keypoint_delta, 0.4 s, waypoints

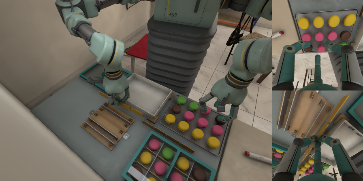R -82 463 347, 0 100 -1, 53 1 85, 0, tips 0 -9 146, 6 4 146, -6 4 146. L 279 434 278, 0 100 0, -99 0 15, 47, tips 0 32 147, 27 -16 147, -28 -16 147. Base. Camera 553, -2 75 66, 100 2 0

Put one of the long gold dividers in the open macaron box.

R620513620504499500500499502t500513493i487490491m514490490 L500500500496500500505500499t500501500i501500500m500500500 B500500500
